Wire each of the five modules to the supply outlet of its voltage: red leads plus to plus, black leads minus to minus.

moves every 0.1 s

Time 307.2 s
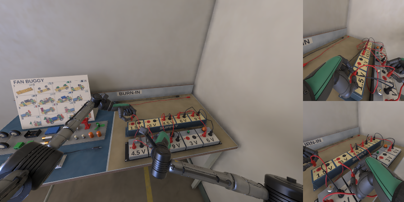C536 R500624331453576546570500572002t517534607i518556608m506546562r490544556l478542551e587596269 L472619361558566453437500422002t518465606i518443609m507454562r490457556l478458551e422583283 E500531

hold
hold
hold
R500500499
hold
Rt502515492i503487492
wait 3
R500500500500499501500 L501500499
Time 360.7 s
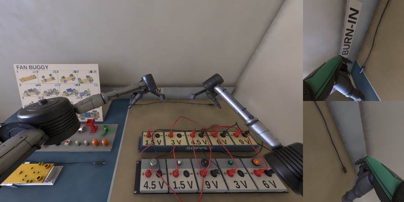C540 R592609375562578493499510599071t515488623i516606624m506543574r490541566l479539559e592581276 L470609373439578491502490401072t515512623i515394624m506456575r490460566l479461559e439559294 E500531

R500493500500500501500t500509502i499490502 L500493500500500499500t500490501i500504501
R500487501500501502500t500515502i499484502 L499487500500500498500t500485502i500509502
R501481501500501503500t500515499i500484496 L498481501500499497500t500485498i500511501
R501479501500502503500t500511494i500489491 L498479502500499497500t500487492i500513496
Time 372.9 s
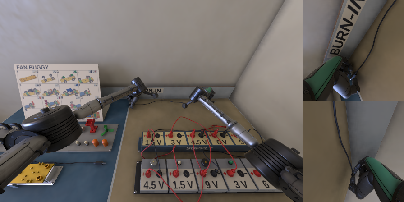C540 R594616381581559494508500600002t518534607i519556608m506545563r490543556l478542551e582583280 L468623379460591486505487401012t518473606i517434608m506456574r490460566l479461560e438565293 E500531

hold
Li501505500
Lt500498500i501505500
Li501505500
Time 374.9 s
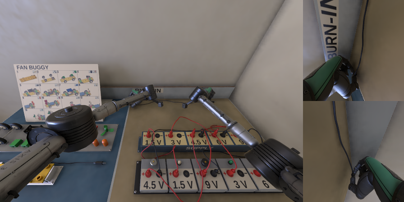C540 R594616381581559494508500600002t518534607i519556608m506545563r490543556l478542551e582583280 L467622379430571492505493400002t518466606i519443608m507455564r490458557l478459552e451564293 E500531

L502501500507501519500t500493497r500499498l500499499
L501501500506501515500t501492496i502508495r500499499
hold
L499501500501500502500i501508496
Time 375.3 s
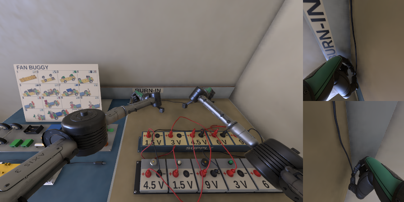C540 R594616381581559494508500600002t518534607i519556608m506545563r490543556l478542551e582583280 L467622379419559496505500400002t517466606i520444608m507455563r490458556l478458551e459566292 E500531

hold
hold
hold
L500499499t502490495i502510494
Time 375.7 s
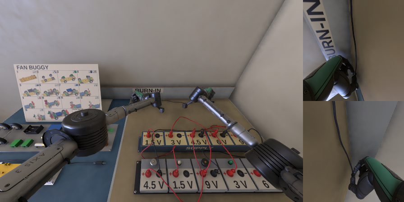C540 R594616381581559494508500600002t518534607i519556608m506545563r490543556l478542551e582583280 L467622379419559496505500400002t517466606i519444608m507455563r490457556l478458551e459566291 E500531

L501497499t502483490i503516489m500501501l500501501
L501494500t502482489i503517488r500500501
L502490500t502483490i502516489
L503486500t502487494i502513493m500499499r500499499l500499499
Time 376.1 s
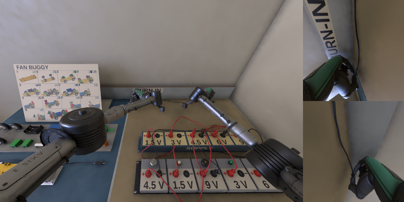C540 R594616381581559494508500600002t518534607i519556608m506545563r490543556l478542551e582583280 L468619379419559496505500400001t518466607i519444608m507456564r490458557l478459552e458565292 E500531

L503484500t501489494i501511494e498490504
Rt502511495i502489493 L502488500e499491503
Le500496501
hold
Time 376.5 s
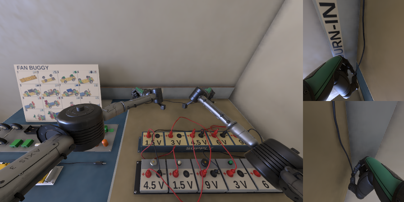C540 R594617382581559494508500600002t518534607i518556608m506545563r490543556l478542551e582583280 L469616379419559496505500400002t518466607i518444608m507455563r490457556l478458551e457563293 E500531

hold
L499504500
L498509500t501491496i502509495
L497512499t501493496i502507496
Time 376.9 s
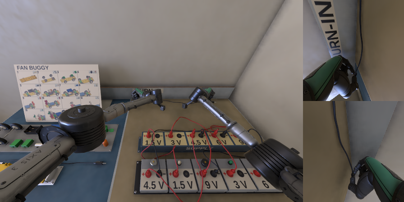C540 R594617382581559494508500600002t518534607i519556608m506545563r490543556l478542551e582583280 L468618379419559496505500400002t518466607i519444608m507455563r490457556l478458551e458564293 E500531

L498511499t501494497i501507496
L498509500i501506496
L499507500i500506497
L499505500t501495497i501505497
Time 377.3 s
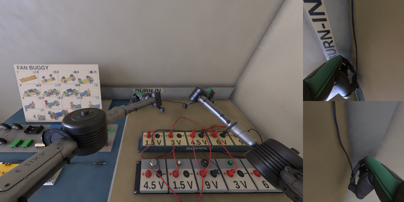C540 R594617382581559494508500600002t518534607i519556608m506545563r490543556l478542551e582583280 L467622379419559496505500400002t518466607i518444608m507455563r490457556l478458551e459566292 E500531

L499504500
L500503500t500495498m500501501r499501501l501501501
L500503499
Lt501494498i501506497l501500500
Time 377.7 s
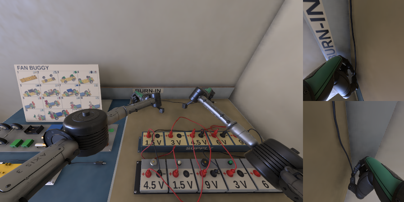C540 R594617382581559494508500600002t518534607i519556608m506545563r490543556l478542551e582583280 L467623380419559496505500400001t517466607i519444608m507456563r490458557l478459552e460566292 E500531

Lt502494497i501507496r500499499
Lt502493497i501508496m500499499l500500499
Lt502492496
L501501500t502489495i502511494
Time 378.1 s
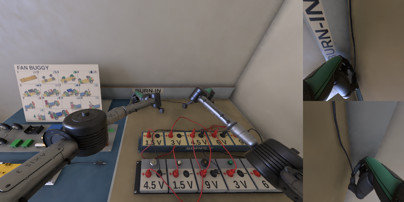C540 R594617382581559494508500600002t518534607i519556608m506545563r490543556l478542551e582583280 L467623379419559496505500400002t517466607i519444608m507455563r490457556l478458551e460566292 E500531

L501500500t503482490i504517489m500501501r500501501l501500501
L502498500t504477485i505521484r500500501
L502494500
L502490500t504478486i505520485m500499499r500499499l500500499
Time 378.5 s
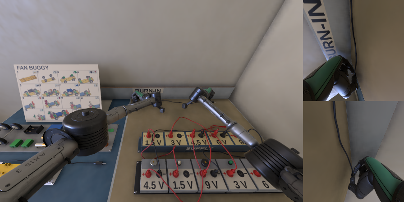C540 R594617382581559494508500600002t518534607i519556608m506545563r490543556l478542551e582583280 L468622379419559496505500400001t517466607i518444608m507456564r490457557l478458552e460566291 E500531

L502486500t503482490i504517489m500499498r500499498l500499499
L502484499t502486493i503513492l500499498
L502488500t502488494i503511493l500500499
hold
